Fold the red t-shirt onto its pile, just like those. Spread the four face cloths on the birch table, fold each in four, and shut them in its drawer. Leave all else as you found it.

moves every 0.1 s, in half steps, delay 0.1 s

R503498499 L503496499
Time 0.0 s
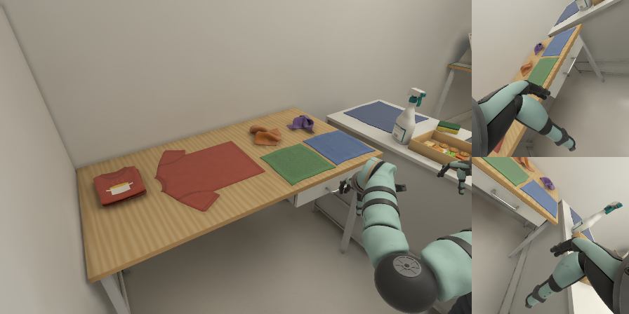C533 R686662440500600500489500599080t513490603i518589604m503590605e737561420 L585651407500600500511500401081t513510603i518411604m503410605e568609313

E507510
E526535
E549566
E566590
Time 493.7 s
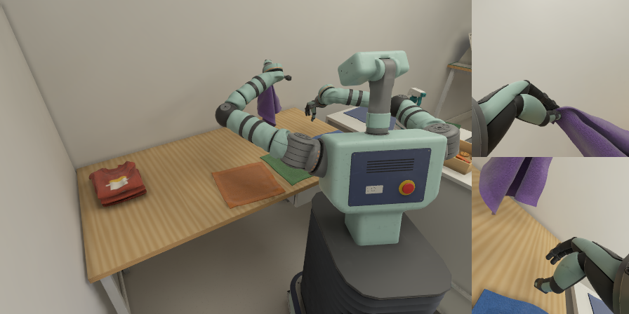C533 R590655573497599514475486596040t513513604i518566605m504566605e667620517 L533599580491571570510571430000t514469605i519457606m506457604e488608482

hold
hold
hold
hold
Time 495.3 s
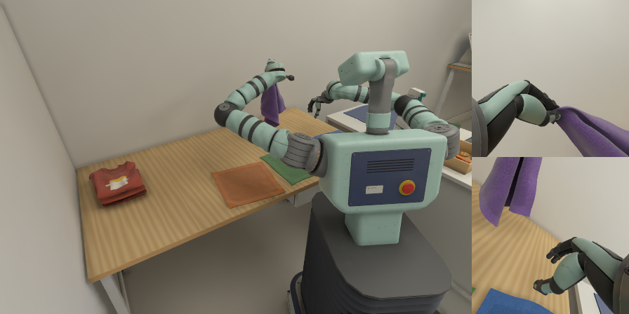C533 R593649571482598507474488596045t512510604i518569605m504568605e675619516 L537597575495571570505571429000t514469605i519457606m506457604e487606480

R520464483489496522500 L525484472500510500500
R522462484489494522500 L526484470500510500500
R522460484488494524500 L526484470500512500500
R521460486488496524500 L526484470500512500500
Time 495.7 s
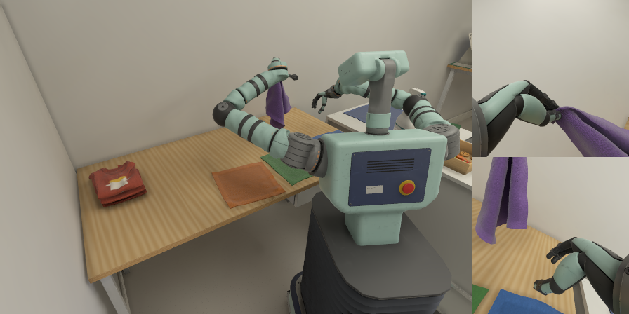C533 R596641567467594499472492596045t512510604i518569605m504568605e684619514 L543595569501571571500571429000t514469605i519457606m506457604e486605478

R519462485489496522500 L527486468500510500500
R520464483487496521500 L526486470500510500500
R519464485487496521500 L523484472500512500500
R519464485489496522500 L523484472500510500500
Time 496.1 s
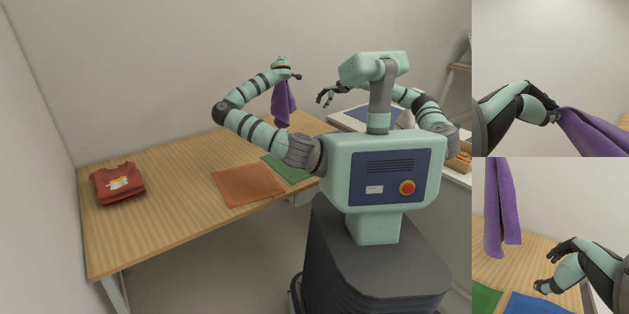C533 R600633564451587489470495595045t512510604i518569605m504568605e691620512 L548592563507571570494571430000t514469605i519457606m506457604e485603477

R517466484490496520500 L523486474500510500500i496526485
R517470486490498518500 L520488475500510500500
R514472488491498516500 L518488476500508500500
R512476489493498515500 L517488480500508500500
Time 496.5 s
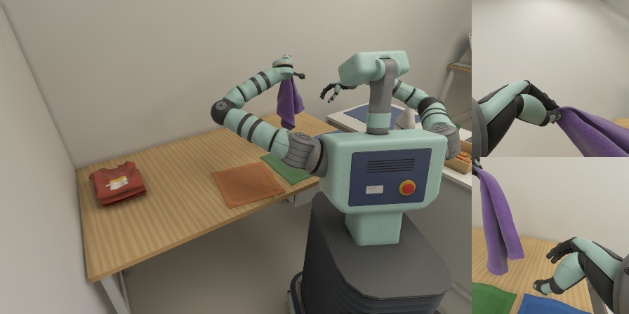C533 R603626561439577481468498595045t512510604i518569605m504568605e696620509 L553590557512571570488571430000t514469605i518457606m506457604e485602475

R509480490494498513500 L514488483500506500500
R506486494
L504496495
hold
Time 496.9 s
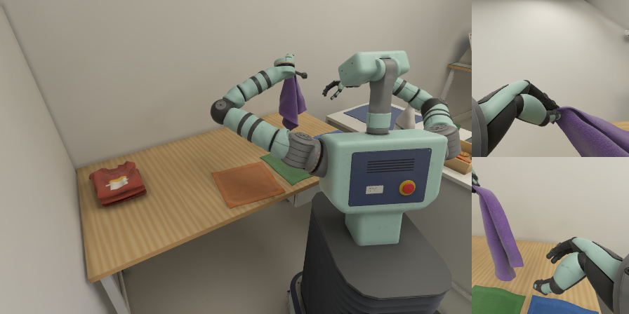C533 R605622559433571477467500594045t512510604i518569605m504568605e699621508 L556588554515571569486571431000t514469605i518457606m506457604e485601475

hold
hold
hold
B498502503
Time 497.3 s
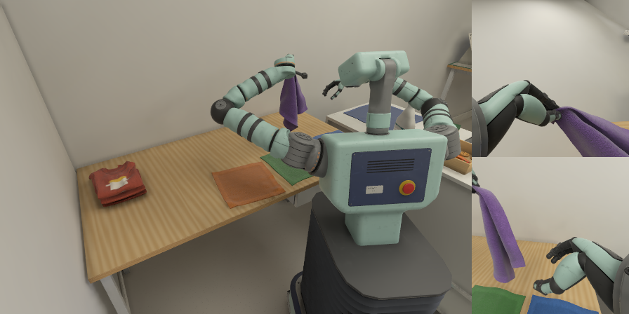C533 R605622559433571477467500594045t512510604i518569605m504568605e699621508 L556588554515571569486571431000t514469605i518457606m506457604e485601475

B493507510
L497496495 B485515521
B476523532
B469530542
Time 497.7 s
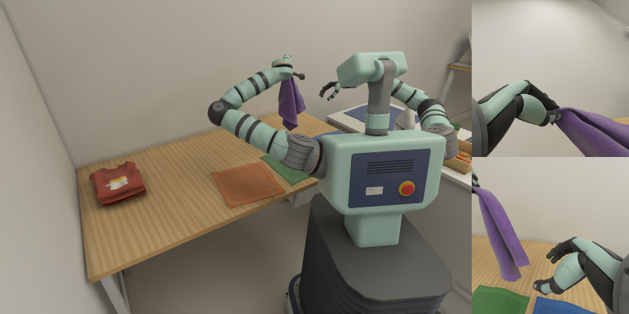C533 R598622557433570474464500593045t512510604i518569605m504568605e692621508 L550588550512571569488570430000t514469605i518457606m506457604e480601467

B463536550
B458539556
B455542560
B453543563
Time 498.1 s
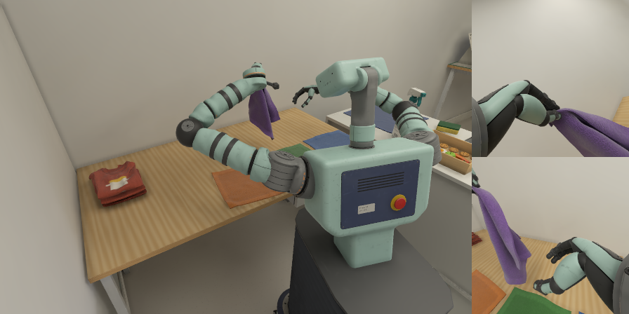C533 R561622535439571465450500587045t512510604i518569605m504568605e663621502 L514588521502571570499570429000t514469605i518457606m506457604e458601430

B453543563
R502496497 B455542561
B457540557
B462536551
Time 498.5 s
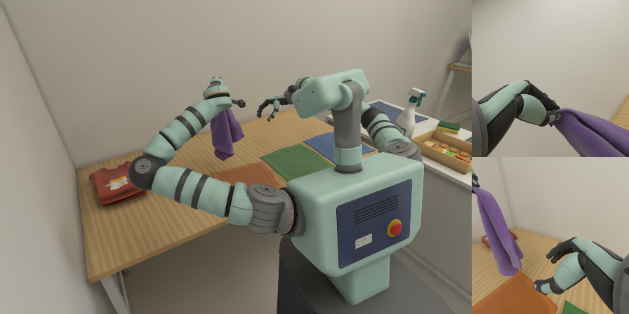C533 R520622501447571454435500576045t512510604i518569605m504568605e626621489 L476588479488571570512571430000t514469605i518457606m506457604e440601379

B468530543
B475523534
B483516524
B492509513
